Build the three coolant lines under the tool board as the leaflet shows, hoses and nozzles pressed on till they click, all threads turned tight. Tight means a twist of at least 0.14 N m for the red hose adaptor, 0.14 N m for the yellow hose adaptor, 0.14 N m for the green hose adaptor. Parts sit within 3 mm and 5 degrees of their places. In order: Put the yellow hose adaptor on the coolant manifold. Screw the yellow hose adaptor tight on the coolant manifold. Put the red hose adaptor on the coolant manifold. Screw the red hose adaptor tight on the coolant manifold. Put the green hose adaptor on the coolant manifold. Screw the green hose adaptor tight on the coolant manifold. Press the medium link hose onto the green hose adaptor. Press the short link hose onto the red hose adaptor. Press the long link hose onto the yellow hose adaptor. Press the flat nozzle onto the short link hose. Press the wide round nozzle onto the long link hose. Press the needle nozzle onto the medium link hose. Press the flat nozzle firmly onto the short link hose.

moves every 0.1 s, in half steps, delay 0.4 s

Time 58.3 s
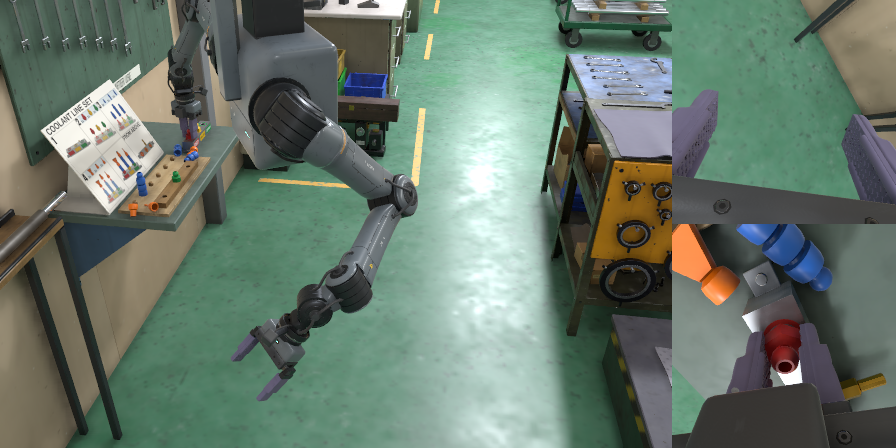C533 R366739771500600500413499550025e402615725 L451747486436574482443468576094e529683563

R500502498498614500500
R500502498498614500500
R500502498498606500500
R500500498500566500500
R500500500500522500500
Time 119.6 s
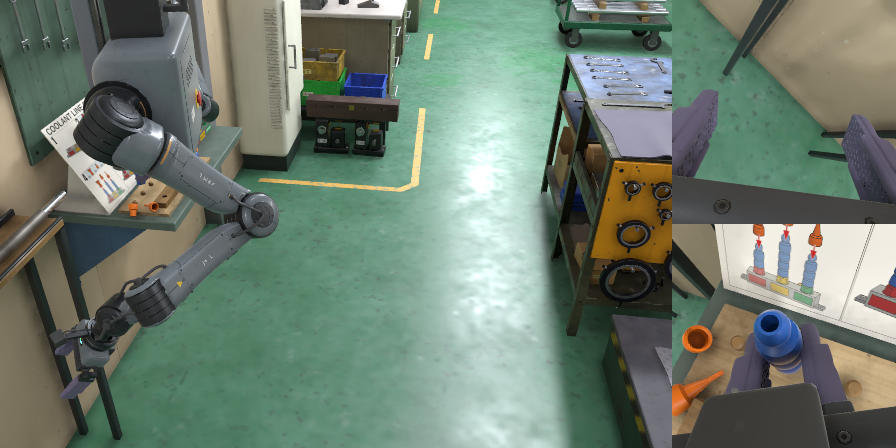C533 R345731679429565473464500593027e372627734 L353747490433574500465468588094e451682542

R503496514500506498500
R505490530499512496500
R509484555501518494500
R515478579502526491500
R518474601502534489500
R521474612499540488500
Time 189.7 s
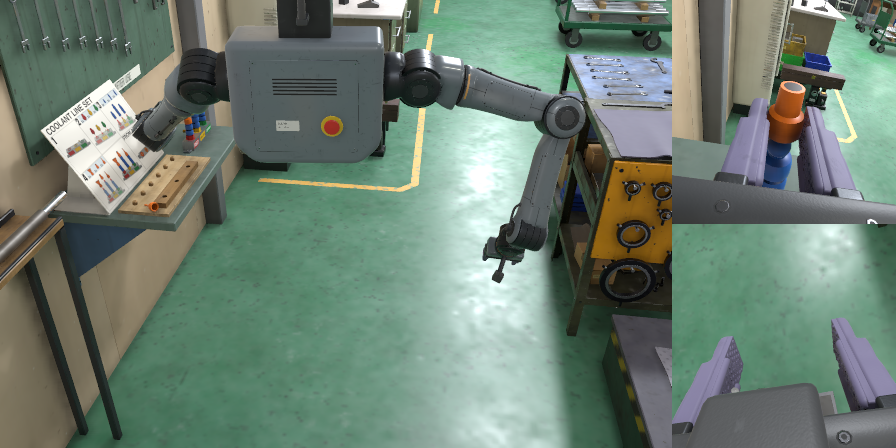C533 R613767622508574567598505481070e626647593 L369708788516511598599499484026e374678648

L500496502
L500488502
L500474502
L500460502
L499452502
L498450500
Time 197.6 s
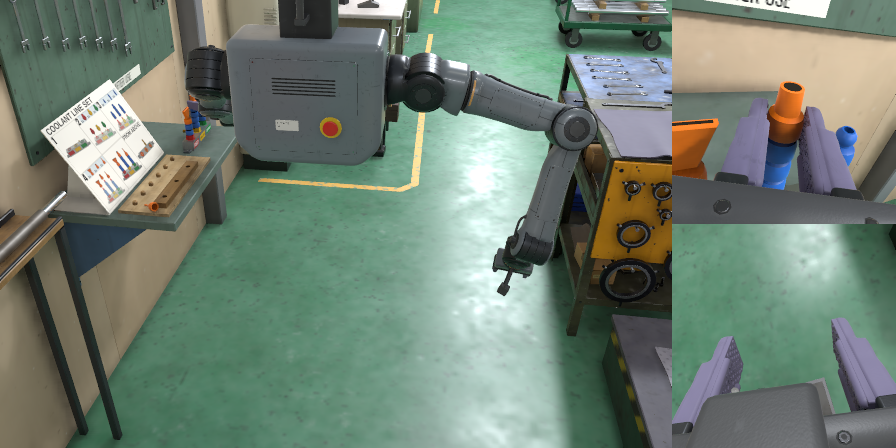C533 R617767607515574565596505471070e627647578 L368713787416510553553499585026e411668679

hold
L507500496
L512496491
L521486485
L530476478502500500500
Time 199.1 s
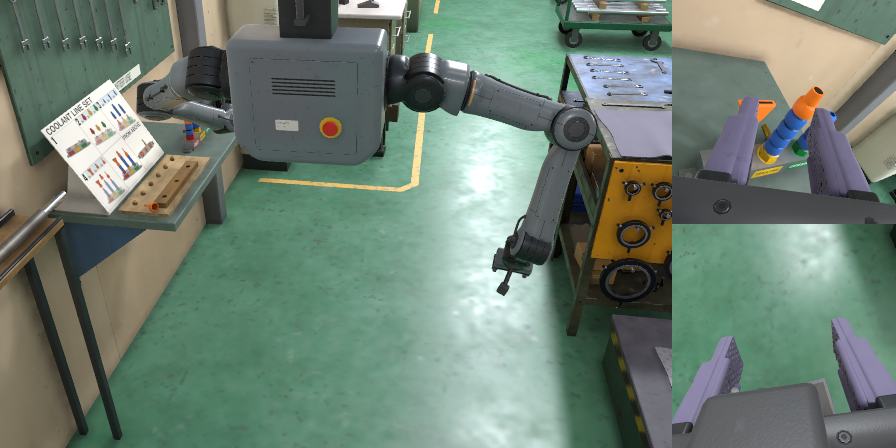C533 R617767607515574565596506471070e627647578 L378702762432525569560465572039e373663663

L499506387517538459500
L497512386509536463500
L492518383503536468500
L486522384496534474500
L482528383487532479500
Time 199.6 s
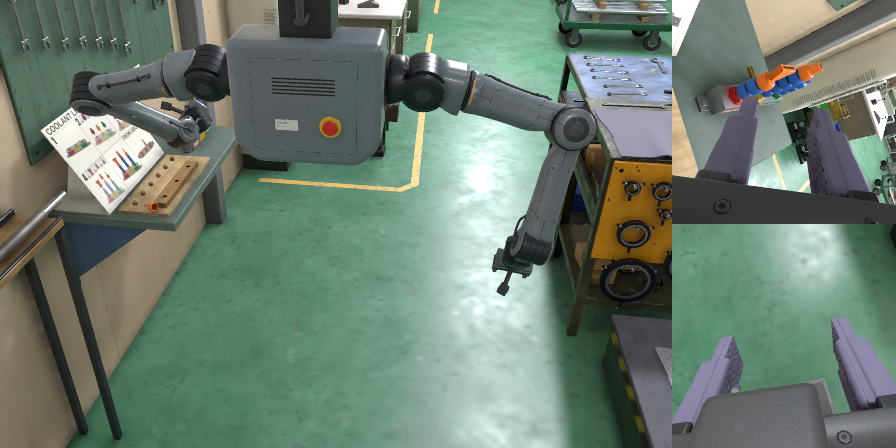C533 R617767607515574565596506471070e627647578 L376701730470529591553425541039e345645629

L480534383479532482500
L476544384470528487500
L470550384459524492500
L466558385450520496500
L462564386442516500500
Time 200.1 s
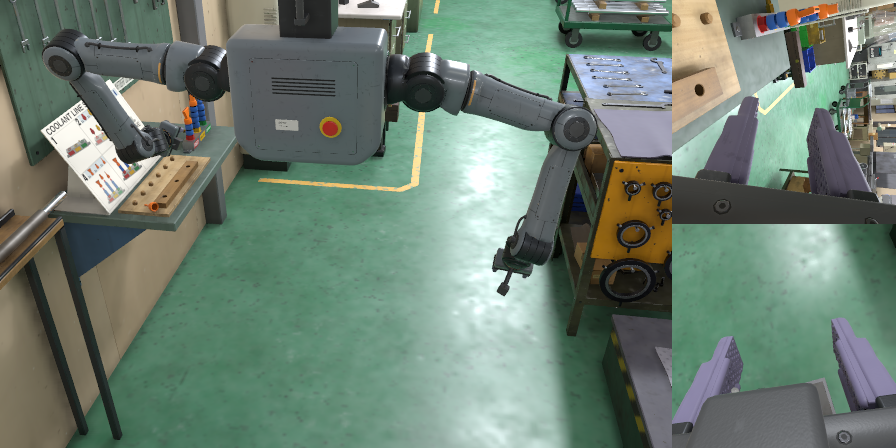C533 R617767607515574565596506471070e627647578 L373707697508536593542414529039e340617619

L460564395443510502500
L459560409448506505500
L467550432458502506500
L477534456471500507500
L486518477483500506500
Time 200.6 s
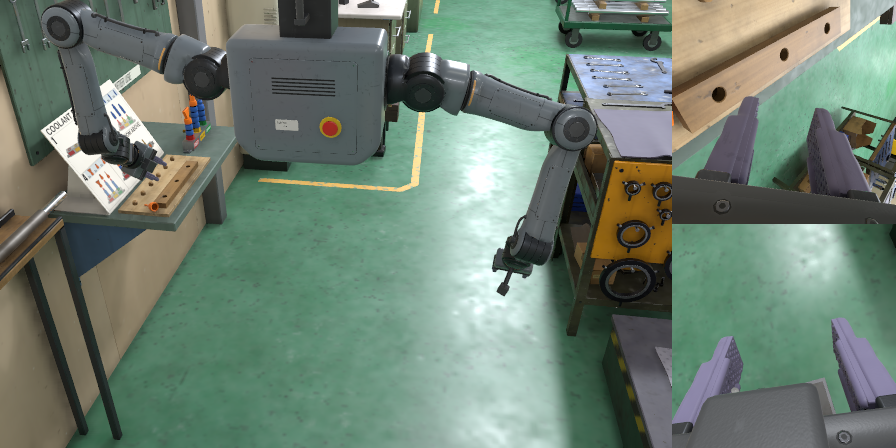C533 R617767607515574565596506471070e627647578 L364722666526570566545431556039e344599620

hold
hold
L502502500500498500497
L506510501
L511518503500498502500
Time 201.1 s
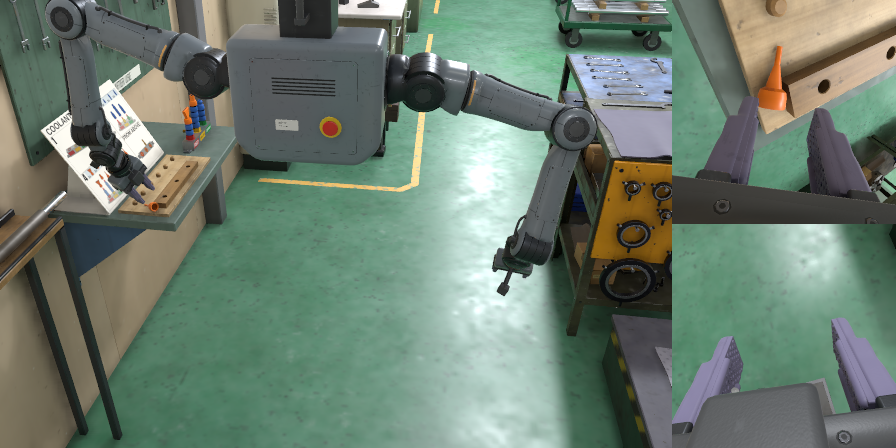C533 R617767607515574565596505471070e627647578 L358731653522587544549451572039e346595623

L514530507501496504500
L515540509
L512538507500498502500
L506530507
L501520506
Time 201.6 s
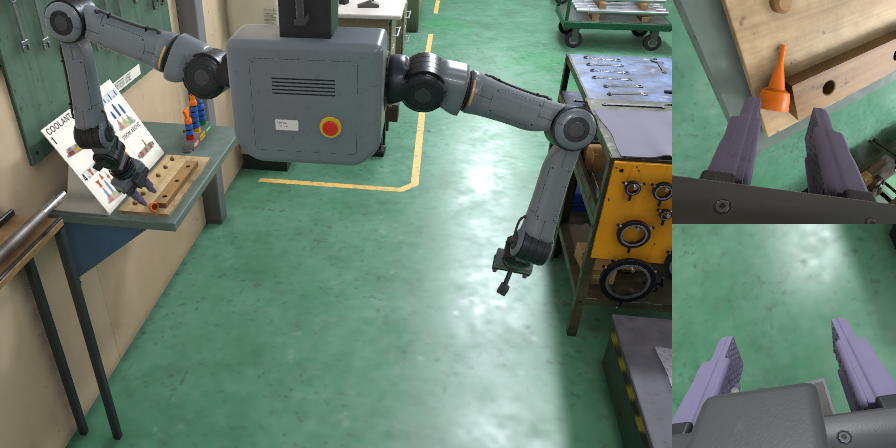C533 R617767607515574565596505471070e627647578 L359734653521587544548452573036e345597623

L501510504
hold
L500502500
L500500500500500500464
L500500500
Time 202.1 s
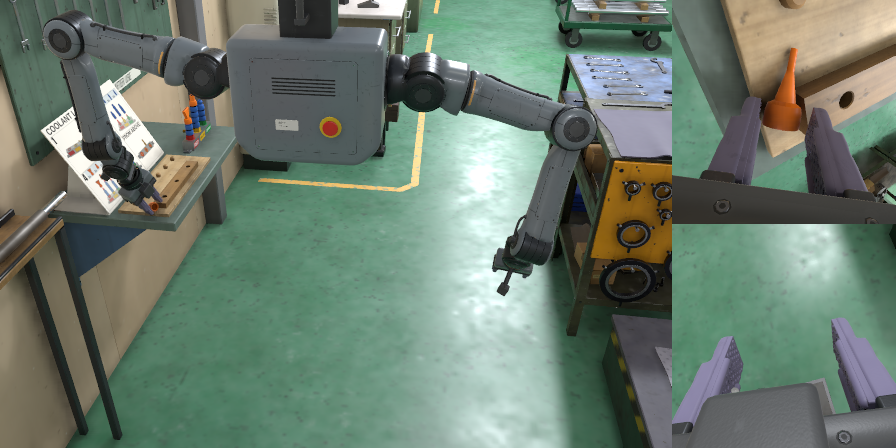C533 R617767607515574565596505471070e627647578 L362743655519587545548452574036e343606622

hold
hold
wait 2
L500498498
L498492499
L497480497
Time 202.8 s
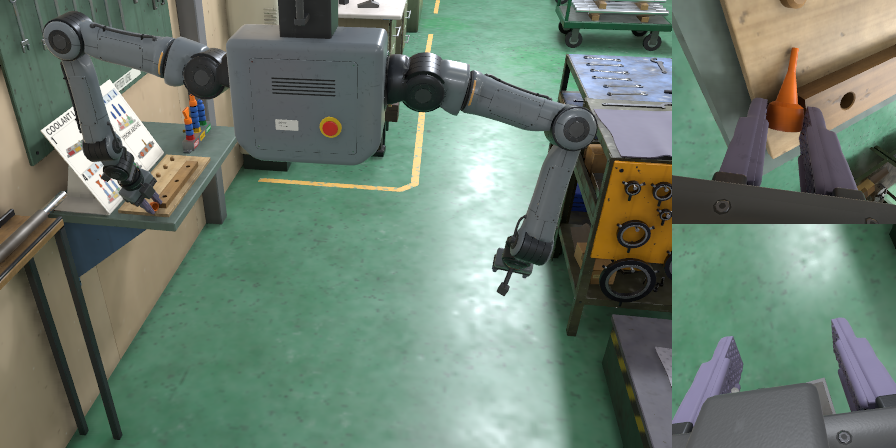C533 R617767607515574565596505471070e627647578 L362743655519587545548452574026e343607622

L499458496
L499438496
L500424498
L500420500
L500438500
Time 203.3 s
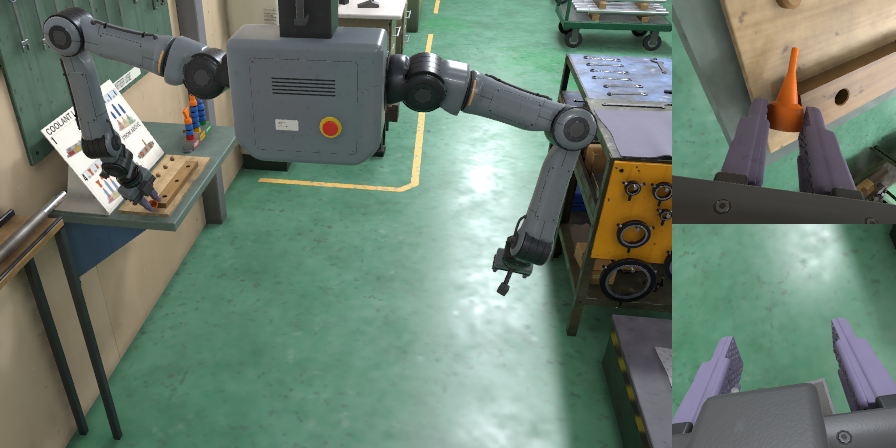C533 R617767607515574565596505471070e627647578 L361738655519587545548452574026e344601623

L500460500
L502480500
hold
hold
hold
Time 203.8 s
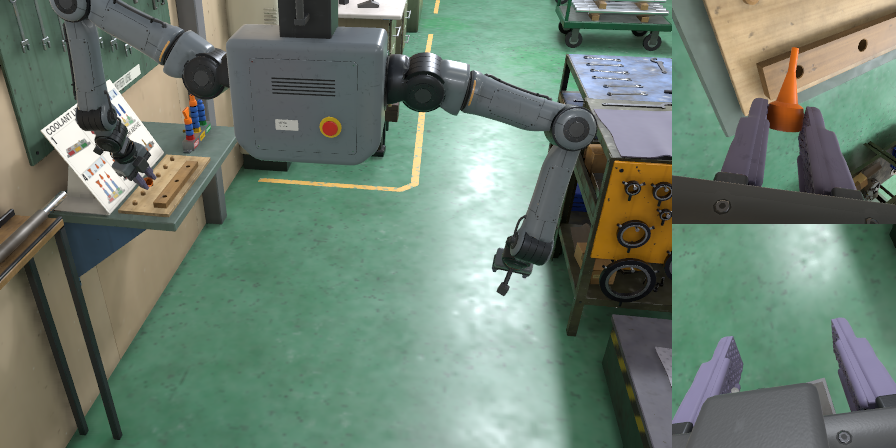C533 R617767607515574565596506471070e627647578 L361721654519588545548452574026e351585624

B500499496
B501495483
B501491466
L504502501 B501487451
B501484441
B501482438
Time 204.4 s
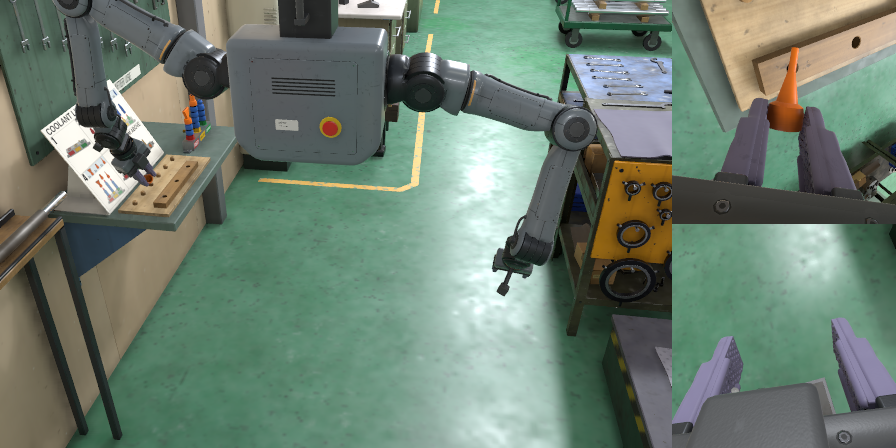C533 R617767607516574565596506471070e627647577 L362719655519587545548452573026e352583624

B501483440
B501486448
B501490461
B501494479
B500497490
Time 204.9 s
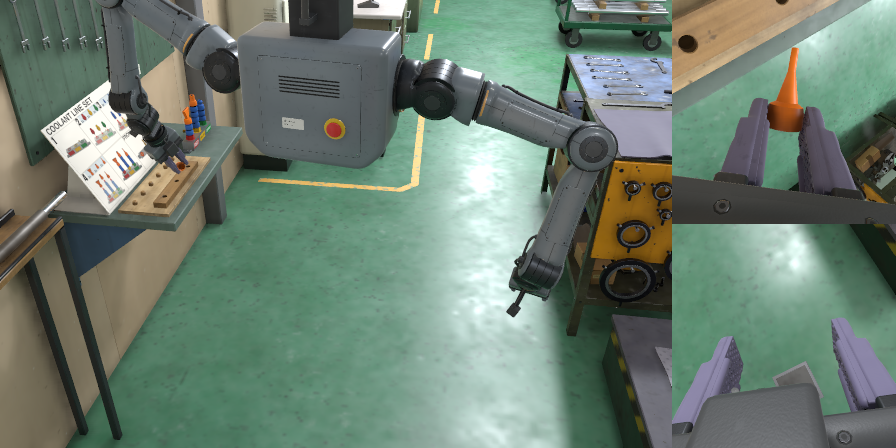C533 R626767580528574561588505453070e630647549 L384719676527587540561452563026e369583648

B501496485
B504493469
B506489453
B506485442
B506483437
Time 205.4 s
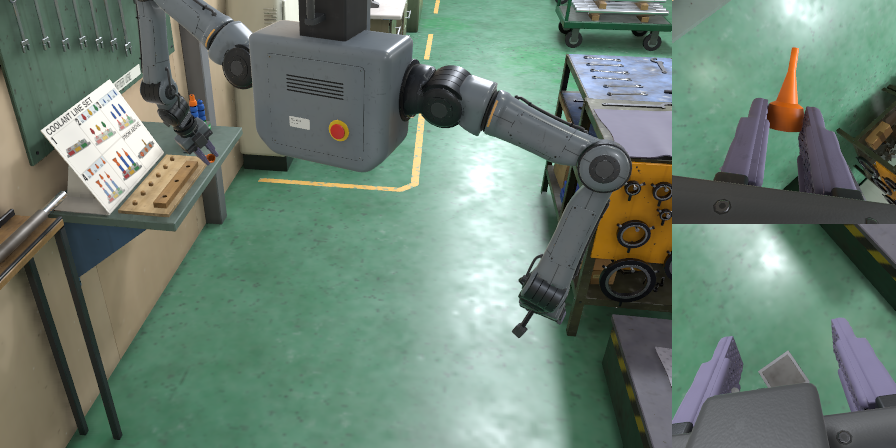C533 R629767562535574557582506443070e629647530 L401719688532587536569452555026e383583661

B506484439
B506486446
B505490458
B503494474
hold
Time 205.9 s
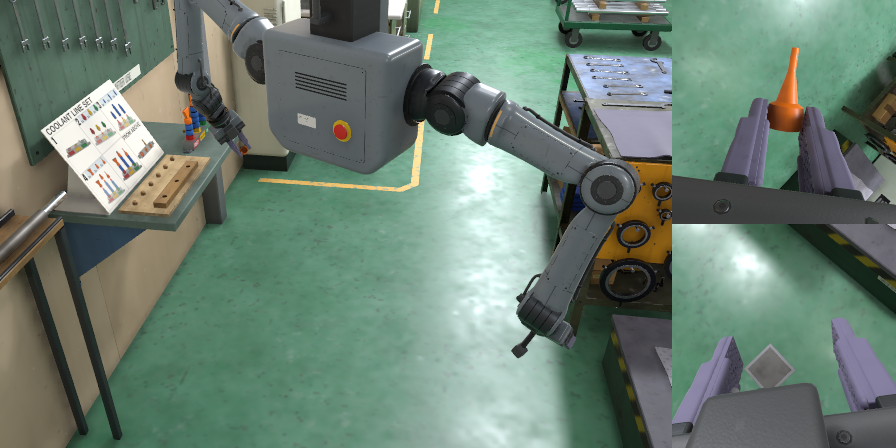C533 R629767537545574550570505429070e624647506 L429719702538587530577452541026e405583680

hold
hold
hold
hold
hold
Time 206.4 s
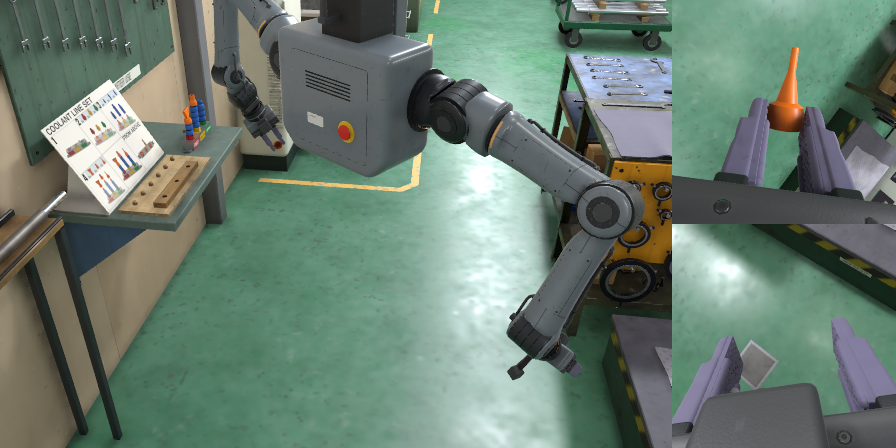C533 R627767519551574543559505420070e617647489 L451719710542587524582452530026e424583691

hold
R500502500 L500502500
R500510500e500510500 L500510500e500510500
R500524500e500524500 L500524500e500524500
R500536500e500536500 L500536500e500536500
R500546500e499546502 L500546500e499546502
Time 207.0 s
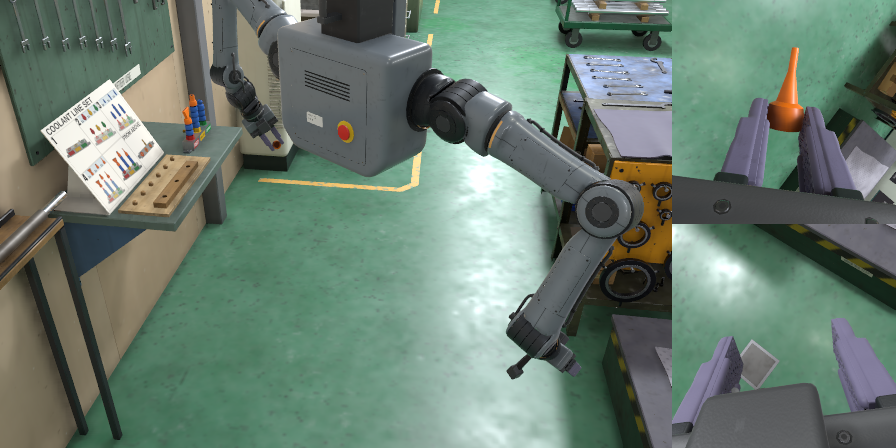C533 R627767519551574543560505420070e618647490 L450719710542587525582452531026e424583691

R500550500e499550502 L500550500e497550503
R500546500e499546502 L500546500e496546501
R500538500e500538500 L500538500e500536498
R500538500e500538500 L500538500e502538500
R500538500e500538500 L500538500e502538500
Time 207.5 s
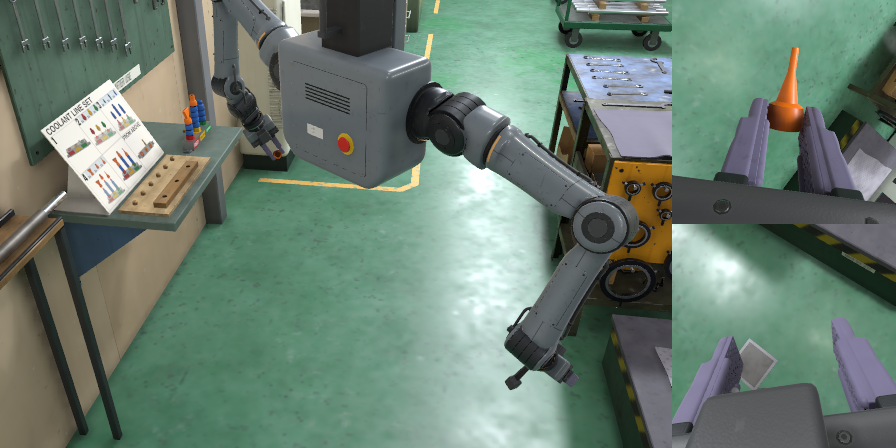C533 R627777519551574543560506420070e617655490 L450729710542587524582452531026e423591691

R500538500e500538500 L500538500e500538500
R500538500e500538500 L500536500e500538500
R500538500e500538500 L500536500e500536500
R500536500e500536498 L500536500e502536500
R500528500e501528496 L500528500e505530497
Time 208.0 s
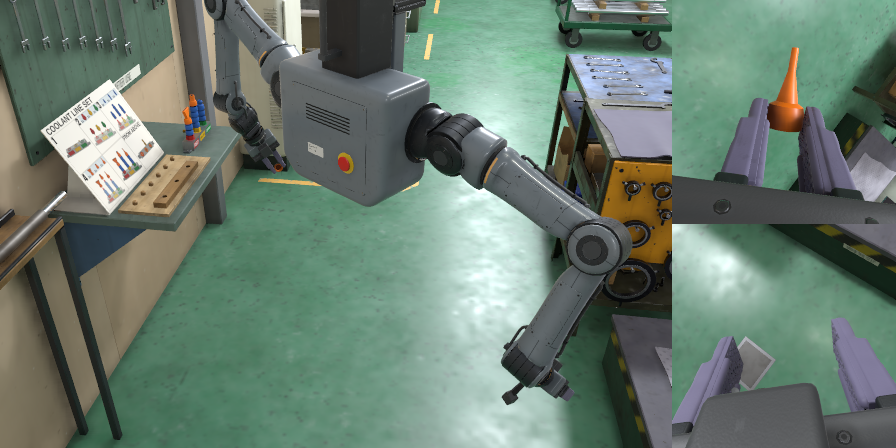C533 R627788519551574543560506420070e617667490 L450740710542587525582452531026e423603691

R500514500e501514498 L500516500e505516495
L500504500
hold
R500502500
hold
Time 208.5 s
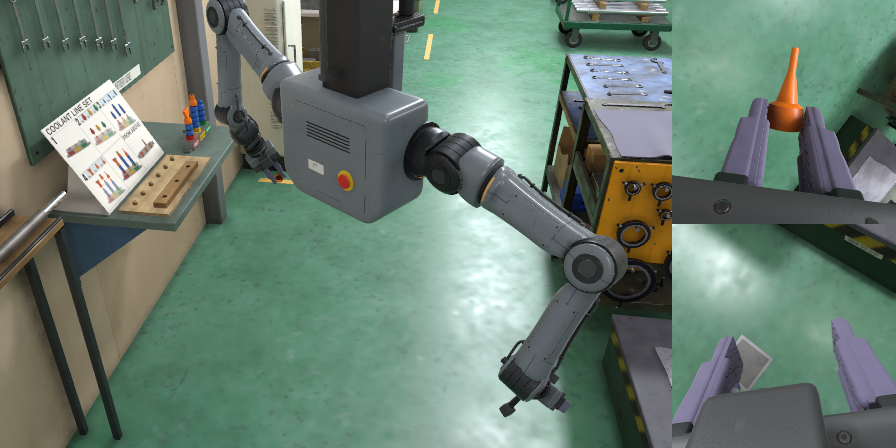C533 R627798519551574543560505420070e617677490 L450749710542587525582452530026e424613691

hold
L497494505502502500500
L495484512506504499500
L487466524512508499500
L479450540521512501500
L469438557532512505500
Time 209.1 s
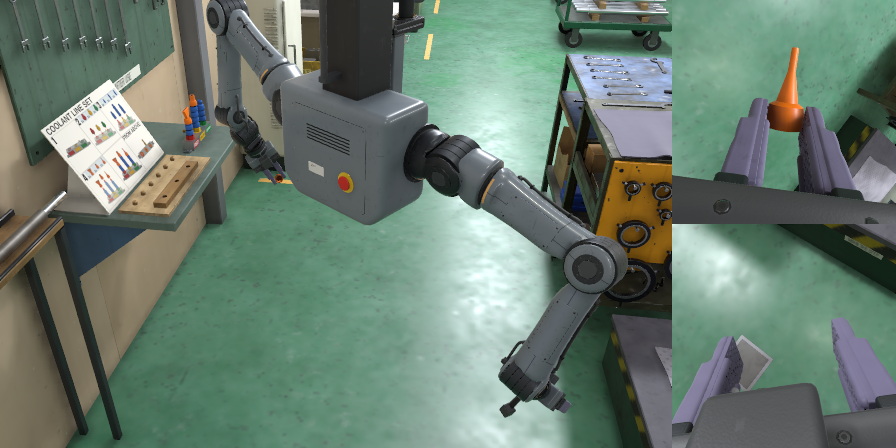C533 R627797519551574543560505420070e618677490 L450749710542587525582452531026e424613691

L459432568543508508500
L453432577553498514500
L448438581558486519500
L444444582559478521500
L438448585559472521500e463530493
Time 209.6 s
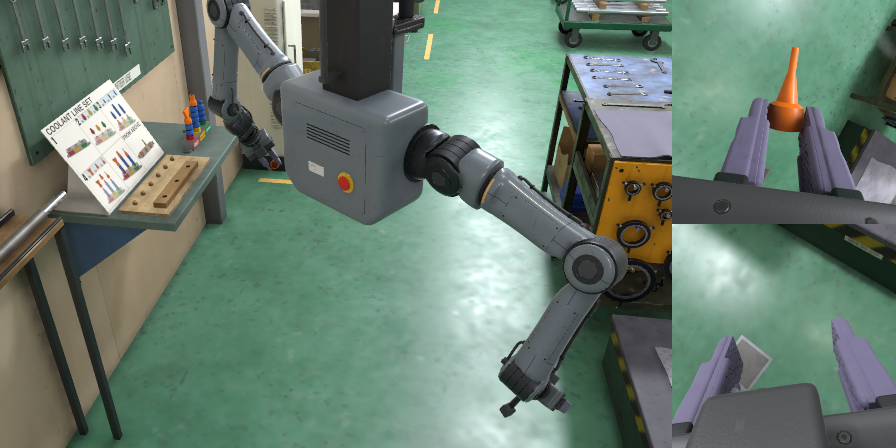C533 R627798519551574543560505420070e618677490 L445738719543583535585449515026e426606687

L431452587557464523500e461546501
L427456588555460524500
L423460589549456523500
L419466590543452524500
L417472590537450526500
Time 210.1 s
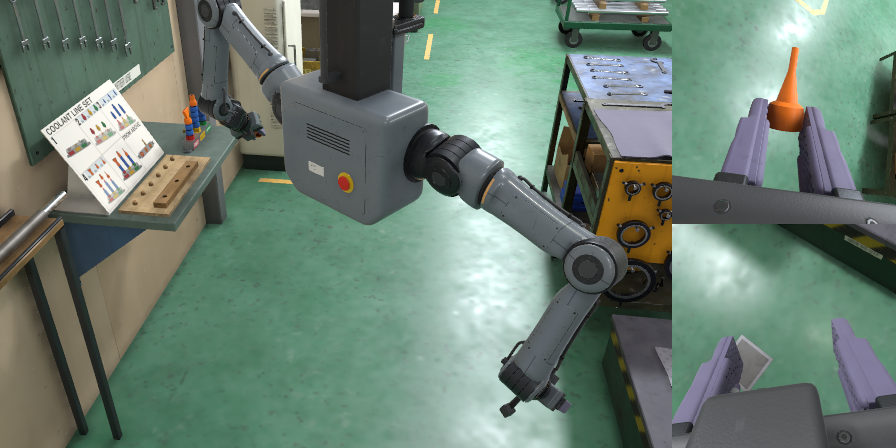C533 R627798519551574543560505420070e618677490 L430721741523558578592461502026e419607681

L417478588533448527500
R500500500 L416484584529446528500
L417490582524446529500
L419494582518446533500
L419498582516446533500
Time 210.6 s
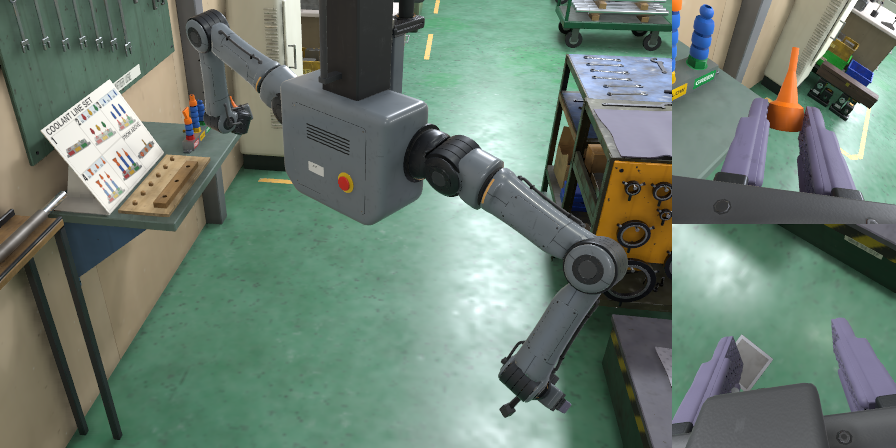C533 R627798519551574543560505420070e618677490 L408710766476519595593478528026e410623684

L429504571511454530500
L442508557508462525500
L452514549505470521500
L464520540504476517500
L476524527503484512500
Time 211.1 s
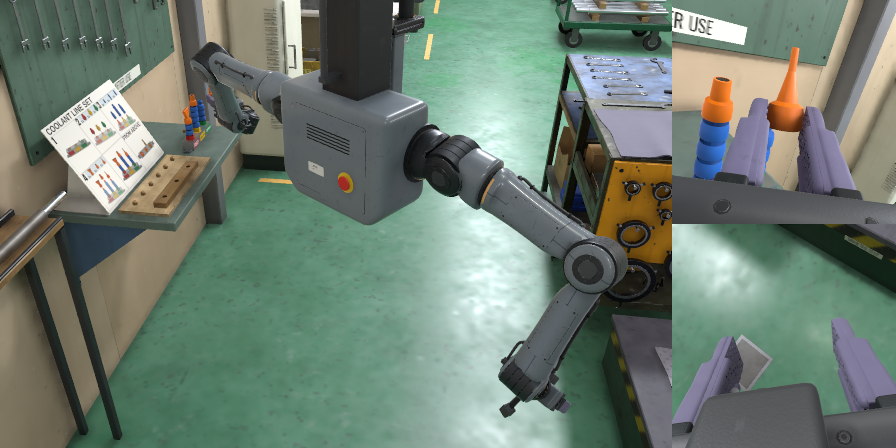C533 R627798519551574543560505420070e618677490 L384707790432484572573493568026e410650692

L488522511499492506500
L497518503
hold
hold
hold
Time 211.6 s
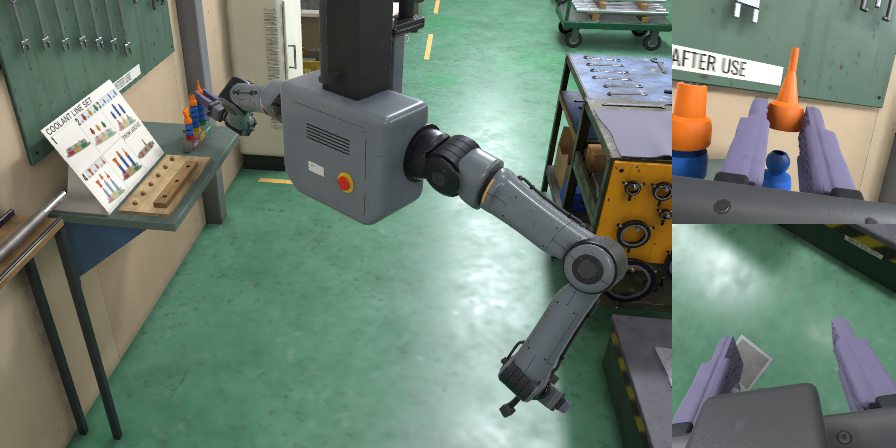C533 R627798519551574543560505420070e618677490 L371711802421466551553501585026e426677702

L502504500
L502508500
L502514501501498498500
L502518501
L502518501
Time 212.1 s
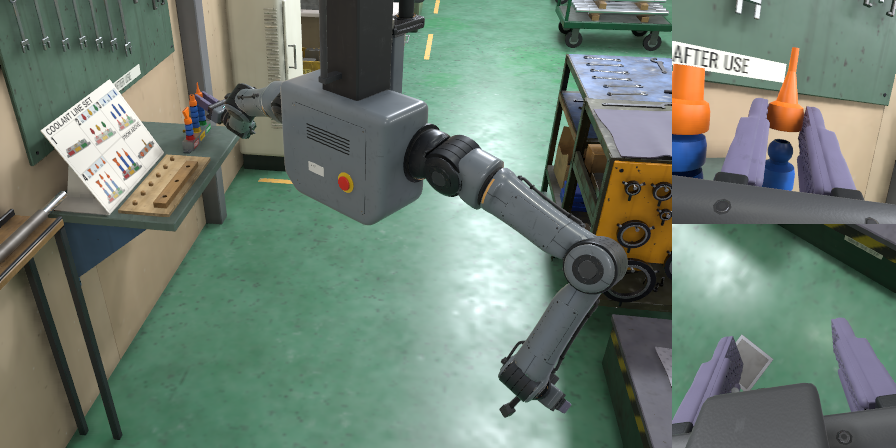C533 R627798519551574543560505420070e618677490 L371713803420466550552502585026e428681702

L500514500
L500512500
hold
L502508501
hold
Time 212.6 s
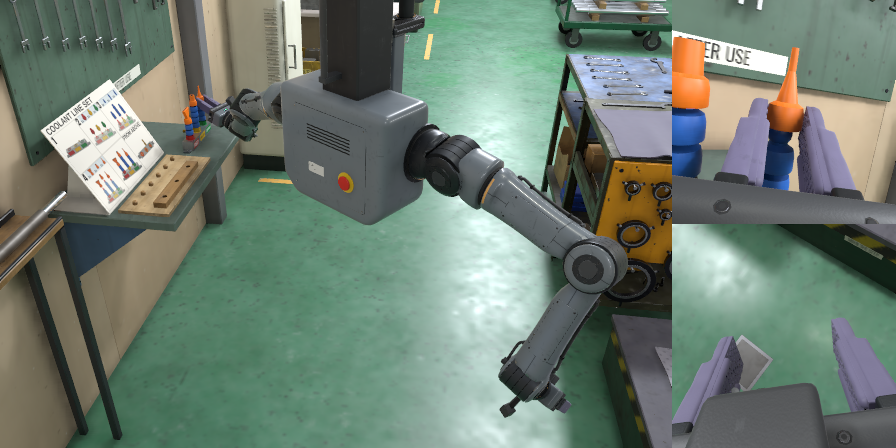C533 R627798519551574543560505420070e618677490 L371716803420466549552501586026e432685703

hold
L504514501497502497500
L506522501
L511528502495502497500
L515532503492504494500
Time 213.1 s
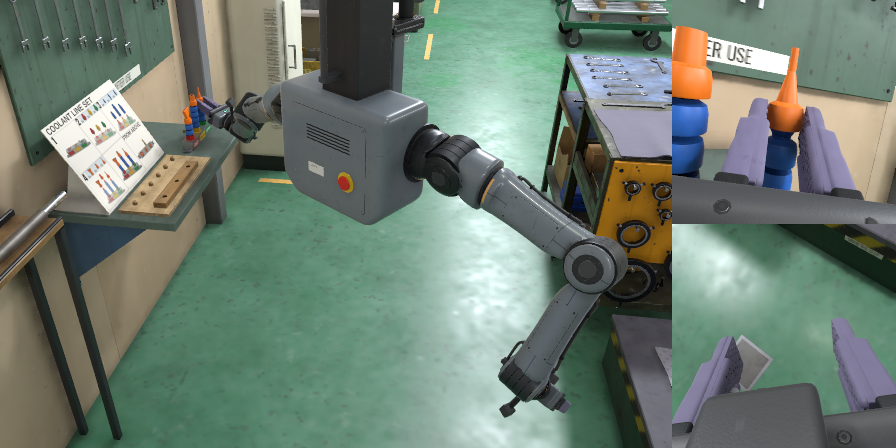C533 R627798519551574543560505420070e618677490 L371717803420465548551501586026e434688703

L515532503
hold
hold
hold
L506512501497502497500
